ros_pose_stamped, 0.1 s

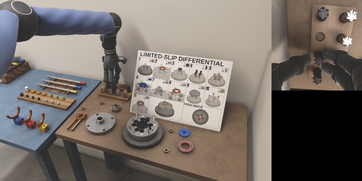R 922 -671 856, 0 0 -100, -82 57 0, 21, tips 0 -22 176, 15 21 178, -15 21 178. Base. Camera -131 -587 1524, 81 -15 -57, -22 -97 -6
pose: {position: {x: 0.9222, y: -0.6710, z: 0.8556}, orientation: {x: -0.465, y: 0.885, z: -0.001, w: 0.000}}
gripper: {position: 0.0207}
thumb: {thumb_x: 0.0000, thumb_y: -0.0224, thumb_z: 0.1763}
index: {index_x: 0.0152, index_y: 0.0208, index_z: 0.1777}
middle: {middle_x: -0.0152, middle_y: 0.0208, middle_z: 0.1783}
base: {forward: 0.0000, left: 0.0000, turn_left: 0.000}

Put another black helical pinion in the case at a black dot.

pose: {position: {x: 0.9225, y: -0.6710, z: 0.8556}, orientation: {x: -0.465, y: 0.885, z: -0.001, w: 0.000}}
gripper: {position: 0.0162}
thumb: {thumb_x: 0.0000, thumb_y: -0.0184, thumb_z: 0.1763}
index: {index_x: 0.0152, index_y: 0.0178, index_z: 0.1777}
middle: {middle_x: -0.0152, middle_y: 0.0158, middle_z: 0.1773}
base: {forward: 0.0000, left: 0.0001, turn_left: 0.000}
